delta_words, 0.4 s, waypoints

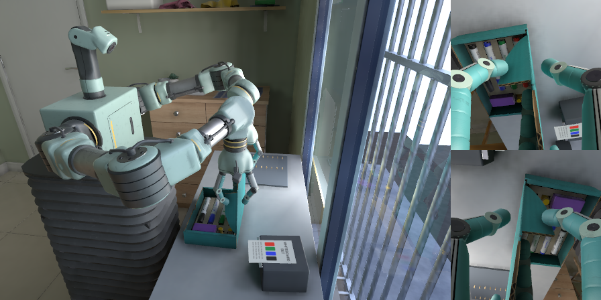R 19 462 656, 0 100 0, -87 0 49, 40, tips 0 -28 146, 24 15 147, -26 11 146. L 48 462 831, 0 100 1, 98 0 19, 41, tips 0 28 147, 24 -18 148, -25 -10 146. Base. Camera 626, -1 44 90, 100 2 0

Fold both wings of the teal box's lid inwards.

R up 1 away 4 tipaway 0 close 1t500500500i494502499m500502500 L up 1 near 4 tipaway 0 open 1t500500500i495497498m497501500 B500500500
